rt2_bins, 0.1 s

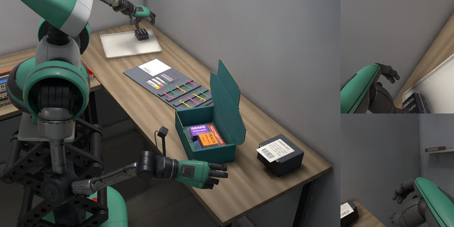R 516 -434 194, 74 35 -58, 63 -66 40, 24, tips 15 27 124, 24 66 125, 6 66 125, -10 41 66, -22 39 59. L 401 776 96, 11 44 -89, -94 -24 -23, 66, tips 15 -6 124, 23 -87 125, 6 -87 125, -10 -40 66, -22 -39 59. Base. Camera 250 -1339 1120, 11 79 -61, 99 -13 0

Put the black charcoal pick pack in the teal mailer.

0 128 128 128 128 128 128 191 128 128 128 128 128 128 128 128 128 128 128 128 128 128 128 127 133 128 128 130 129 78 128 128 128 128 128 128 128 128 128 128 128 128 128 128 128 128 128 128
